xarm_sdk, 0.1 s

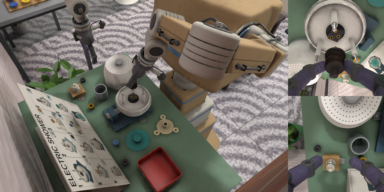R 369 -208 187, 0 0 -100, 0 100 0, 40, tips 0 -29 146, 0 28 147. L 295 -2 184, 19 -32 -93, 87 50 0, 21, tips 0 18 145, 0 -20 146. Base. Camera 565 477 831, -33 -49 -80, -83 56 0
right.set_servo_cartesian([369.2, -207.8, 187.0, 179.9, 0.0, 179.7])
right.set_gripper_position(266)
right.move_thumb(0.0, -28.5, 146.2)
right.move_index(0.0, 27.6, 146.7)
left.set_servo_cartesian([295.5, -1.7, 184.4, 179.8, 21.8, 119.8])
left.set_gripper_position(142)
left.move_thumb(0.0, 17.6, 145.3)
left.move_index(0.0, -20.1, 146.2)
base.move(0.0, 0.0, 0.0)

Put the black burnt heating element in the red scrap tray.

right.set_servo_cartesian([369.2, -207.8, 186.9, 180.0, 0.1, 179.7])
right.set_gripper_position(267)
right.move_thumb(0.0, -27.9, 146.1)
right.move_index(0.0, 27.7, 146.7)
left.set_servo_cartesian([298.2, 7.0, 215.0, 179.8, 21.7, 124.3])
left.set_gripper_position(41)
left.move_thumb(0.0, -5.8, 134.5)
left.move_index(0.0, 12.0, 130.3)
